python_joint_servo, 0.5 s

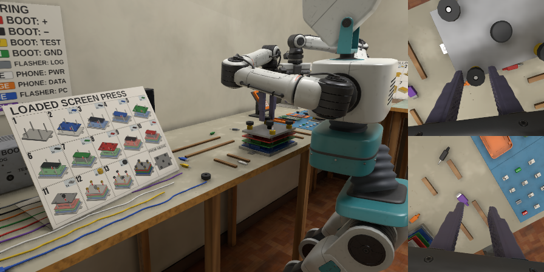R joints 146 67 -124 122 117 -96 101, 341 -303 146, 0 0 -100, -78 -63 0, 40. L joints 99 -2 -80 88 -81 100 -111, 367 -85 102, 0 0 -100, 37 93 0, 42. Torso joints 283. Base. Camera -136 1072 390, 56 -78 -28, -82 -58 -1
right.servo_j([2.546, 1.166, -2.156, 2.125, 2.036, -1.676, 1.763])
right.gripper.move(0.040)
left.servo_j([1.722, -0.034, -1.401, 1.535, -1.421, 1.739, -1.929])
left.gripper.move(0.042)
torso.move(0.283)
base.move(0.000, 0.000, 0.000)

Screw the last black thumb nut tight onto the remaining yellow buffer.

right.servo_j([2.545, 1.163, -2.156, 2.126, 2.036, -1.674, 1.765])
left.servo_j([1.815, 0.027, -1.409, 1.563, -1.323, 1.735, -1.821])
left.gripper.move(0.046)
